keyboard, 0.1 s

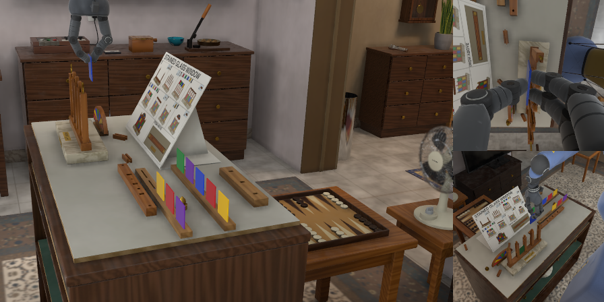R -381 291 1589, -3 100 -2, -93 -3 -37, 0, tips 0 -11 177, 15 11 178, -15 10 178. Base. Camera 610, 1 34 94, 100 -4 0

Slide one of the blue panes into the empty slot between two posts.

> a13 r7 w16 e1
